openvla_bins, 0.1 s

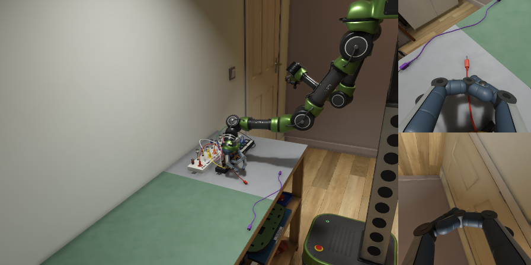R 645 -351 2178, -11 16 98, -98 -21 -7, 0, tips 0 -18 146, 12 -22 97, -12 20 146. L 202 177 1531, 38 89 -27, -92 34 -17, 0, tips 0 18 145, 12 21 97, -12 -20 146. Base. Camera 1624, -7 -92 -39

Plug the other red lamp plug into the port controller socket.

128 128 128 128 128 128 1 128 128 128 128 128 128 128 128 128 128 129 128 120 140 125 0 128 128 128 128 128 128 128 128 128 128 128 128
